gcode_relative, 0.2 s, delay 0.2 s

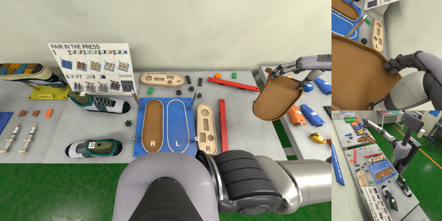R 369 -436 1122, 1 2 -100, 56 83 2, 77, tips 12 -7 104, 20 83 106, 5 83 106, -9 33 55. Base. Head 0 66. Camera 110 -3 1443, 41 0 -91, 0 -100 0

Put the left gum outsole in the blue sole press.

G91 G1 X8.8 Y21.7 Z10.1 A-0.4 B0.2 C-7.8 S80.6
M100 (thumb) -0.1 -1.9 -1.2
M100 (index) -0.4 -2.4 0.0
M100 (middle) 0.6 2.6 -2.1
